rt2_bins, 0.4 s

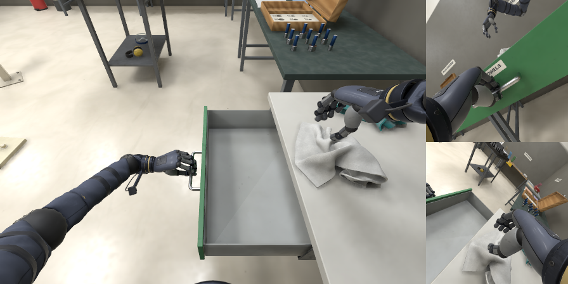R 471 -269 981, 17 5 -99, 95 26 17, 42, tips 15 18 124, 21 75 125, 4 75 125, -12 76 121, -27 78 109. L 533 74 687, 4 -77 -64, -2 64 -77, 0, tips 15 -42 124, 20 -54 125, 3 -53 125, -13 -58 121, -28 -58 109. Base. Head 0 48. Camera 130 0 1306, 67 0 -74, 0 -100 0

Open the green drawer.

0 128 128 128 128 128 128 143 128 128 128 128 128 128 128 128 128 128 128 128 128 128 128 128 136 128 128 128 128 255 128 128 128 128 128 128 128 128 128 128 128 128 128 128 128 128 128 128 128 128
